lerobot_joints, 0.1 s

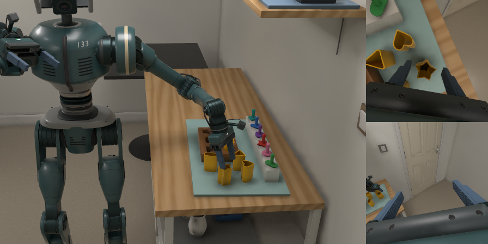R joints 68 25 -28 126 -119 83 12, 446 -26 1347, 61 72 -32, 79 -57 23, 110. L joints -26 47 33 107 -139 87 42, 311 575 915, 20 25 -95, 77 -63 0, 68. Torso joints 485. Base. Camera 1718 243 1797, -89 10 -45, 10 99 2
{"right_j1.pos": 67.6, "right_j2.pos": 24.7, "right_j3.pos": -27.5, "right_j4.pos": 125.7, "right_j5.pos": -119.1, "right_j6.pos": 83.0, "right_j7.pos": 11.5, "right_grip.pos": 100, "left_j1.pos": -25.5, "left_j2.pos": 47.5, "left_j3.pos": 33.1, "left_j4.pos": 106.5, "left_j5.pos": -138.8, "left_j6.pos": 86.6, "left_j7.pos": 41.6, "left_grip.pos": 61, "t1.pos": 485.3, "forward.pos": 0.0, "left.pos": 0.0, "turn_left.pos": 0.0}

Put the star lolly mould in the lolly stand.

{"right_j1.pos": 67.6, "right_j2.pos": 24.7, "right_j3.pos": -27.5, "right_j4.pos": 125.7, "right_j5.pos": -119.1, "right_j6.pos": 83.0, "right_j7.pos": 11.5, "right_grip.pos": 100, "left_j1.pos": -25.5, "left_j2.pos": 47.1, "left_j3.pos": 32.7, "left_j4.pos": 106.0, "left_j5.pos": -139.1, "left_j6.pos": 85.8, "left_j7.pos": 41.5, "left_grip.pos": 61, "t1.pos": 485.2, "forward.pos": 0.0, "left.pos": -0.1, "turn_left.pos": 0.0}
